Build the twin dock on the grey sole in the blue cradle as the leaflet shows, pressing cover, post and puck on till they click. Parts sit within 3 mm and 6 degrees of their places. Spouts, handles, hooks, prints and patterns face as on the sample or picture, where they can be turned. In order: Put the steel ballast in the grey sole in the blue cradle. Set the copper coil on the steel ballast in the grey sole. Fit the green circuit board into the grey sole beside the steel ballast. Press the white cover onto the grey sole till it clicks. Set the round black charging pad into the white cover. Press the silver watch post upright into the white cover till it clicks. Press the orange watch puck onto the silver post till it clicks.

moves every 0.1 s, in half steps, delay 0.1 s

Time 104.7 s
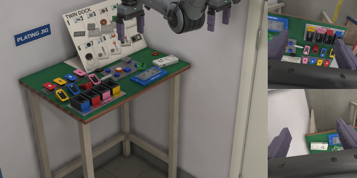C530 R586671667500600500429500429094e648624601 L495664631500600500429500429094e539614552

hold
B501501503
B505504512
B510509525
B515514537
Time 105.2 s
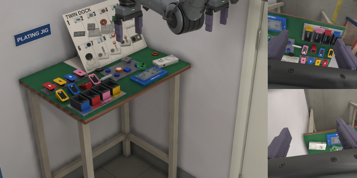C530 R580671666500600500432500427094e644624603 L489664627500600500432500427094e536614549

B518518547
B521521556
B524523564
B526526570
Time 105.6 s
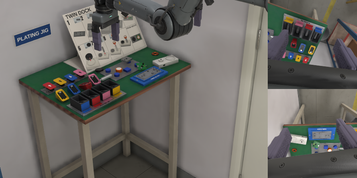C530 R548671660500600500445500416094e622624608 L465664605500600500445500416094e525614537

B528527573
B528528574
B527528573
B526527571
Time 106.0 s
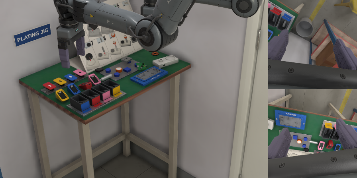C530 R507671642500600500466500406094e591624609 L440664570500600500466500406094e513614517

B525525567
B523522560
B520519552
B516515542
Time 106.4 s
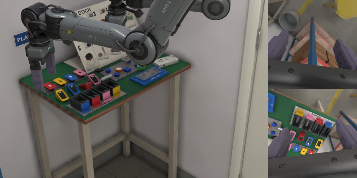C530 R477671621500600500484500401094e566624604 L425664537500600500484500401094e507614499

B512511531
B507507519
hold
hold
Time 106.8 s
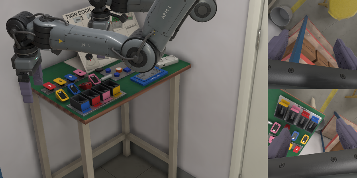C530 R468671612500600500491500400094e558624601 L421664525500600500491500400094e506614493

hold
hold
hold
hold
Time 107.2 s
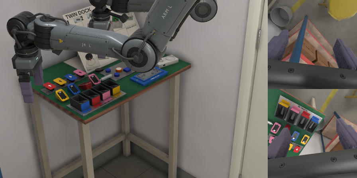C530 R469671612500600500491500400094e559624601 L422664526500600500491500400094e506614493

hold
R500506500 L500506500
R500514500e500514500 L500514500e500514500
R500524500e500528500 L500526500e500528500
R500534500e500538500 L500534500e500538500
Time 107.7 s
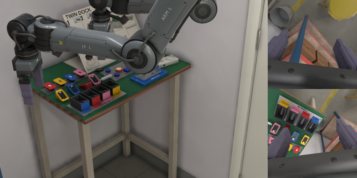C530 R469675612500600500491500400094e559627601 L422667526500600500491500400094e506617493

R500542500e500540500 L500540500e500540500
R500550500e500540500 L500550500e500542500
R500548500e500540500 L500550500e500540500
R500542500e500540500 L500542500e500540500
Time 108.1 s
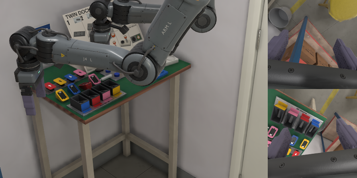C530 R469685612500600500491500400094e559636601 L422678526500600500491500400094e506626493

R500538500e500540500 L500536500e500540500
R500538500e500540500 L500538500e500540500
R500540500e500540500 L500542500e500540500
R500538500e500540500 L500538500e500540500
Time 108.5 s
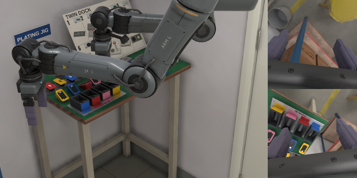C530 R469694612500600500491500400094e559645601 L422687526500600500491500400094e506635493

R500540500e500540500 L500538500e500540500
R500542500e500540500 L500542500e500540500
R500540500e500540500 L500540500e500540500
R500538500e500540500 L500538500e500540500
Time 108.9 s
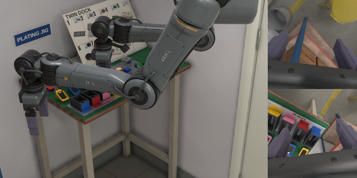C530 R469703612500600500491500400094e559654601 L422696526500600500491500400094e506644493

R500538500e500540500 L500540500e500540500
R500540500e500540500 L500540500e500540500
R500540500e500540500 L500538500e500540500
R500540500e500540500 L500540500e500540500
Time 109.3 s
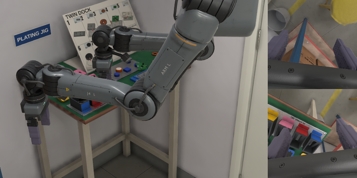C530 R469712612500600500491500400094e559663601 L422705526500600500491500400094e506653493

R500538500e500540500 L500540500e500540500
R500538500e500540500 L500540500e500540500
R500540500e500540500 L500538500e500540500
R500538500e500540500 L500536500e500540500
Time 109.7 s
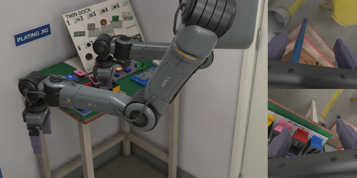C530 R469721612500600500491500400094e559672601 L422714526500600500491500400094e506662493

R500530500e500540500 L500530500e500540500
R500520500e500532500 L500522500e500532500
R500510500e500516500 Le500516500
L500502500
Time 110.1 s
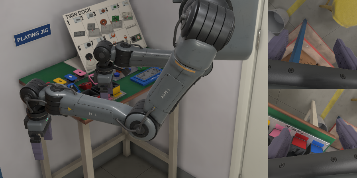C530 R469726612500600500491500400094e559678601 L422718526500600500491500400094e506669493

hold
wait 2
R501500502500500500462 L500502500
R502494520501506502500
R505488544502514506500
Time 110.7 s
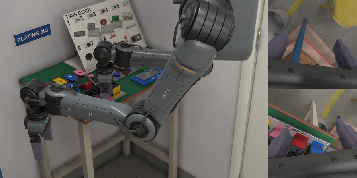C530 R469726613500600500490500400094e559678601 L422719526500600500491500400094e506669493

R509490572503526510500
R510498591503536510500
R512500599503544510500
R511500601503550510500
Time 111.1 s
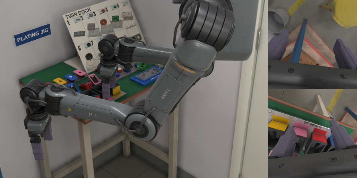C530 R471724630493600502468500405057e560678601 L422719526500600500491500400094e506669493

R512500597502552508500
R513500592500554508500
R512500590500556508500
R511500586500556506500
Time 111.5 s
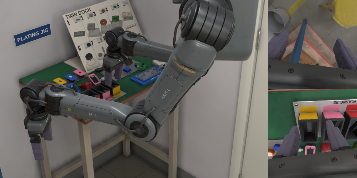C530 R474724652488599506432497426056e556678601 L422719526500600500491500400094e506669493

R511500586499558504500
R513500586499558502500
R512500584497558503500
R512500584495556504500
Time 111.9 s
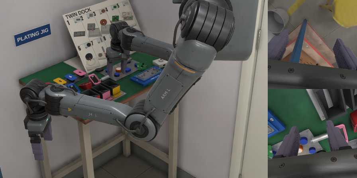C530 R477724671489599510407493463056e549678608 L422719526500600500491500400094e506669493

R512500584494556502500
R513500586496556501500
R513500588494556500500
R516500589493556498500
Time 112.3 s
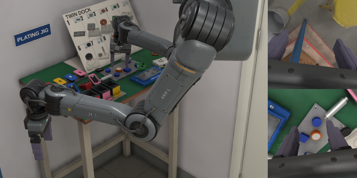C530 R480724690492599510401491507056e540675619 L422719526500600500491500400094e506669493

R515498594493552498500
R516500595491550498500
R516500595491544497500
R514500590492536494500
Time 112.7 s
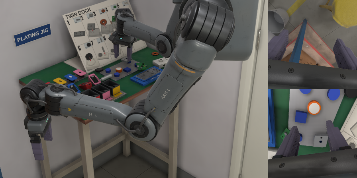C530 R483724711496600505411495546056e529667635 L422719526500600500491500400094e506669493

R512506569494526495500
R509514543495514497500
R503512518498506499500
hold
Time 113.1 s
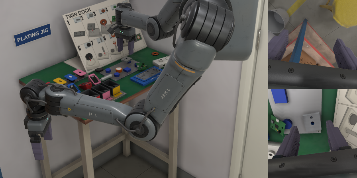C530 R486726724500600500421500561056e523659646 L422719526500600500491500400094e506669493

R500500500
hold
R500502500
R501512498
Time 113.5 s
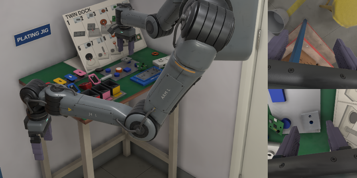C530 R486726725500600500421500561056e523659646 L422719526500600500491500400094e506669493

R503522497
R503530497
R499532498
R499528498
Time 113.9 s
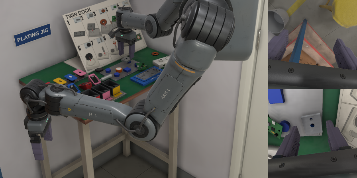C530 R486732724500600500421500561056e522658646 L422719526500600500491500400094e506669493

R500520500500498500460
R501512502500498500460
R501504502500500500460
hold
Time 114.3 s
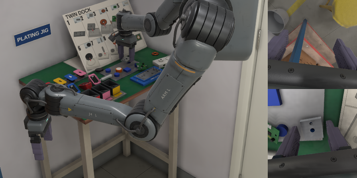C530 R486735724500600500420500560056e522657646 L422719526500600500491500400094e506669493

R500500500
R500500500500500500460
R500500500500500500490
R500500500500500500490
R500500500500500500490
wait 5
R501482498
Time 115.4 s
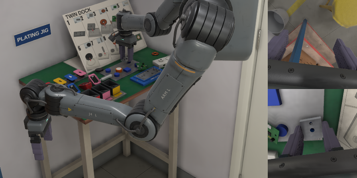C530 R486735724500600500420500560040e522657646 L422719526500600500491500400094e506669493

R505464490500502500500
R520462463499504498500
R535470433499506498500
R545486412500508500500
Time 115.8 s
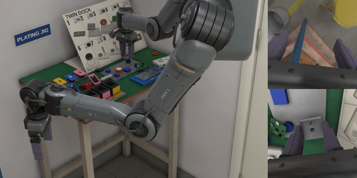C530 R489728719500600501422500562040e529666638 L422719526500600500491500400094e506669493

R549494406498510501500
R549498406498510501500
R550498408498510499500
R547500411498510499500
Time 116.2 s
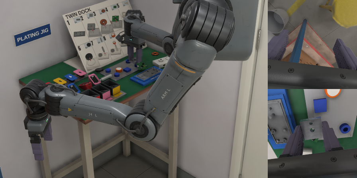C530 R499726698500600501426499567040e547675624 L422719526500600500491500400094e506669493

R541504421
R528514448498504501500
R515520475
R503514491
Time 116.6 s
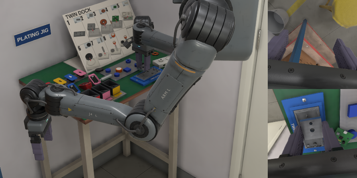C530 R507728683499600499429500571040e556677614 L422719526500600500491500400094e506669493

hold
hold
hold
R501500502
R501502502
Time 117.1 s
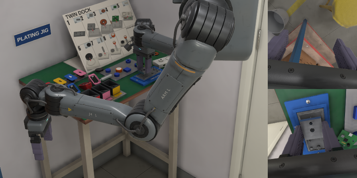C530 R508730683500600499429500571040e556677614 L422719526500600500491500400094e506669493

R501504502502500499500
R500506500
R500508500
R500508500
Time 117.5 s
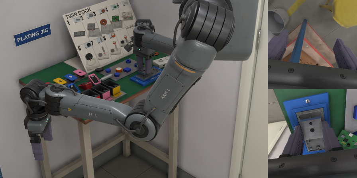C530 R508731683500600500429500571040e556677613 L422719526500600500491500400094e506669493

R500508500
R500510500
R500510500
R500508500
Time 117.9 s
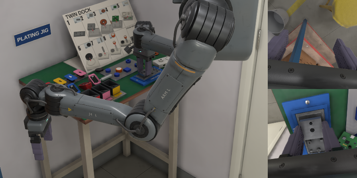C530 R508733683500600500429500571040e554678612 L422719526500600500491500400094e506669493

R500508500
R500510500
hold
R500502500
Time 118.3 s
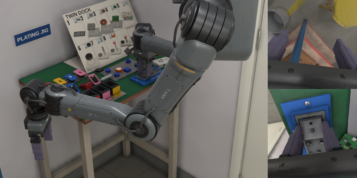C530 R508735683500600500429500571040e553678611 L422719526500600500491500400094e506669493

hold
hold
R500502500500500500513
hold
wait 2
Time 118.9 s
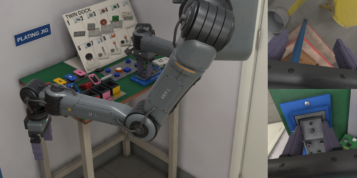C530 R508735683500600500429500571051e552678611 L422719526500600500491500400094e506669493

hold
hold
R501488504
R502468508
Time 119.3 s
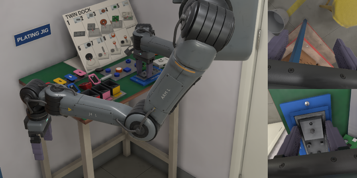C530 R508735683500600500429500571053e553678611 L422719526500600500491500400094e506669493

R508464533503498497503
R517476572507494496500
R524488601510490493500
R525496614514488490500
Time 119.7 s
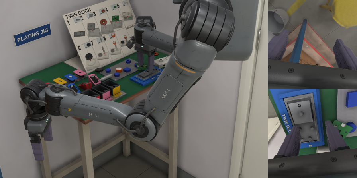C530 R511729697503600505426499568056e553676621 L422719526500600500491500400094e506669493

R528498617516488489500
R531498618517486489500
R529498619519486486500
R528498617517486487500
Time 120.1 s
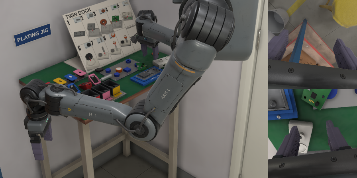C530 R518729724512598518420499560056e546671634 L422719526500600500491500400094e506669493

R528498615516488489500
R526498609514490490500
R520502588510492493500
R514510561507496496500
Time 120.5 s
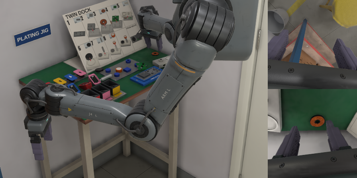C530 R523729747517595528415500553056e541663649 L422719526500600500491500400094e506669493

R508512533503498497500
hold
hold
hold
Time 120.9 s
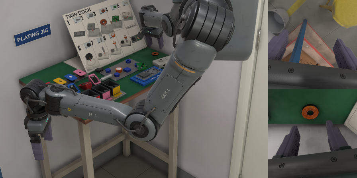C530 R524730751518594529415500552056e540660652 L422719526500600500491500400094e506669493

hold
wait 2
R502502501
hold
hold
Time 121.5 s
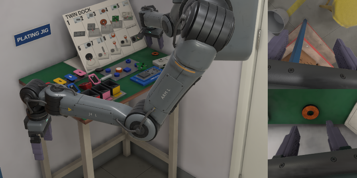C530 R525730751518594529415500552056e540660652 L422719526500600500491500400094e506669493

hold
R498518501502500499500
R496534499
R498538499
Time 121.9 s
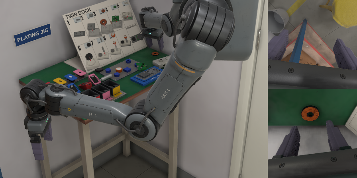C530 R524734751518594530415500552056e538659653 L422719526500600500491500400094e506669493

R500532500501500502460
R500520500501500502460
R500510500500500500460
R500502500500500500460
